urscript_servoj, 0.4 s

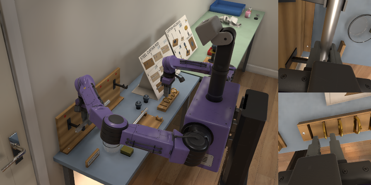R joints 145 108 37 130 -57 -125 76, 352 -398 87, 0 0 -100, -8 -100 0, 24. L joints 100 19 81 66 -45 -107 -15, 604 95 150, 0 0 -100, -100 8 0, 21. Torso joints 702. Base. Camera -23 1049 1073, 30 -78 -55, -92 -38 4
servoj([2.5372, 1.8895, 0.6404, 2.2634, -1.0030, -2.1773, 1.3351]) # right
rq_move(189) # right
servoj([1.7445, 0.3373, 1.4110, 1.1509, -0.7812, -1.8744, -0.2554]) # left
rq_move(198) # left
set_torso([0.702])
set_base([0.000, 0.000, 0.0000])

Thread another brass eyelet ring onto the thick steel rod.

servoj([2.5387, 1.9067, 0.5751, 2.2584, -1.0951, -2.1112, 1.2910]) # right
servoj([1.7439, 0.3392, 1.4103, 1.1540, -0.7802, -1.8737, -0.2533]) # left
rq_move(255) # left
set_base([0.000, 0.000, -0.0001])
